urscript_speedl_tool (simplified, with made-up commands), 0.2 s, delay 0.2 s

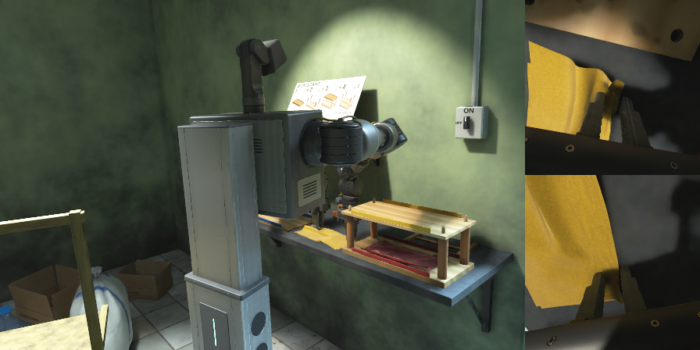R 323 554 1436, 0 100 0, 80 1 60, 22. L 214 554 1584, 0 100 0, 80 0 59, 22. Base. Camera 1368, -1 19 98, 100 6 0

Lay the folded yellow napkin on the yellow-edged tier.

right: speedl(in_tool([-0.002, -0.020, 0.000, 0.00, 0.00, 0.00]), a=5)
right: rq_move(235)
left: speedl(in_tool([0.002, -0.023, 0.000, 0.00, 0.00, 0.00]), a=5)
left: rq_move(234)
set_base([0.000, 0.000, 0.00])
